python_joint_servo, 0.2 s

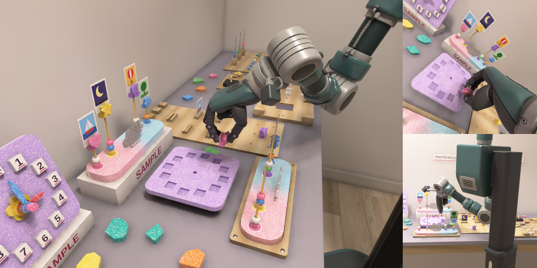R joints 17 6 -30 111 -26 -106 49, 500 -100 942, -3 -12 -99, 84 -55 5, 12, tips 15 34 123, 23 61 125, 5 61 124, -10 42 56, -22 42 51. Torso joints 801. Base. Camera 669 381 1255, -20 -83 -52, -97 23 1
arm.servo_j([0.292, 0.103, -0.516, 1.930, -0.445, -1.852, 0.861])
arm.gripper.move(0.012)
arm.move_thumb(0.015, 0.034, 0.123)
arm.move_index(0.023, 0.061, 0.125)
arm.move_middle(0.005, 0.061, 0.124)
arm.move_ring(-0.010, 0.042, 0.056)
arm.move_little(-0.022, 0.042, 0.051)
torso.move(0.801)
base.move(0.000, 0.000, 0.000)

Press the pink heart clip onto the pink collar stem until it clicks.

arm.servo_j([0.347, 0.000, -0.597, 1.843, -0.513, -1.886, 0.919])
arm.gripper.move(0.000)
arm.move_thumb(0.018, 0.061, 0.111)
arm.move_index(0.022, 0.045, 0.119)
arm.move_middle(0.005, 0.048, 0.118)
arm.move_ring(-0.010, 0.043, 0.056)
arm.move_little(-0.022, 0.042, 0.050)
